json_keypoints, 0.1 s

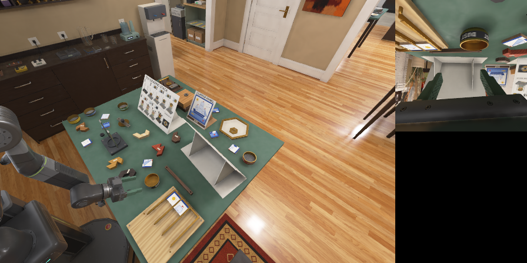R 219 488 951, 28 82 -50, -96 25 -11, 74. Base. Camera 692 405 1728, -43 52 -73, 77 63 -1
{"arm": {"points": [186.3, 389.4, 1010.5, 264.5, 476.1, 955.8, 174.4, 499.9, 945.4]}, "base": [0.0, 0.0, 0.000]}

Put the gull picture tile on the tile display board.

{"arm": {"points": [166.7, 391.2, 1013.7, 250.1, 464.0, 947.8, 167.3, 507.0, 957.2]}, "base": [0.2, 0.0, 0.000]}
